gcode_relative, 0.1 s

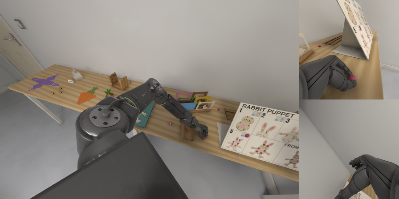R 541 -280 547, 75 63 -21, 65 -76 5, 81, tips 13 -10 103, 18 89 104, 3 90 105, -11 90 102, -24 88 86. L 554 108 12, -9 -59 -80, -99 15 0, 6, tips 13 -25 104, 13 -51 106, 5 -36 62, -8 -34 55, -18 -33 50. Base. Head 56 46. Camera 98 66 670, 39 58 -72, 83 -56 0

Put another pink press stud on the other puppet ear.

T2 G91 G1 X0.0 Y0.0 Z0.0 A0.0 B0.0 C0.0 S1.1
T2 M100 (index) -0.2 -1.0 -0.2
